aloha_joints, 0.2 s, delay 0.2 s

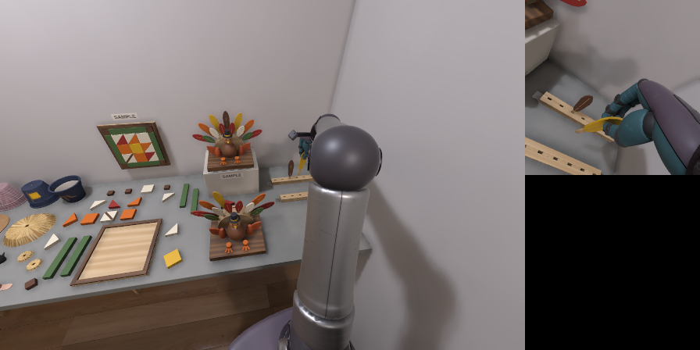R joints 25 27 -10 81 29 35 -39, 612 -274 211, 8 -6 -100, 98 -20 9, 0, tips 15 39 124, 24 52 125, 6 54 125, -10 43 56, -22 41 51. Torso joints 545. Base. Head -20 40. Camera 22 124 681, 72 -26 -64, -34 -94 0
[0.428, 0.469, -0.166, 1.411, 0.501, 0.605, -0.681, 0.00, 0.015, 0.039, 0.124, 0.024, 0.052, 0.125, 0.006, 0.054, 0.125, -0.010, 0.043, 0.056, -0.022, 0.041, 0.051, 0.545, 0.000, 0.000, 0.000, -0.342, 0.697]

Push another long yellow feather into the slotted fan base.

[0.270, 0.238, -0.165, 1.705, 0.459, 0.523, -0.491, 0.00, 0.017, 0.053, 0.118, 0.022, 0.045, 0.122, 0.006, 0.047, 0.122, -0.010, 0.043, 0.055, -0.021, 0.041, 0.051, 0.545, 0.000, 0.000, 0.000, -0.339, 0.699]
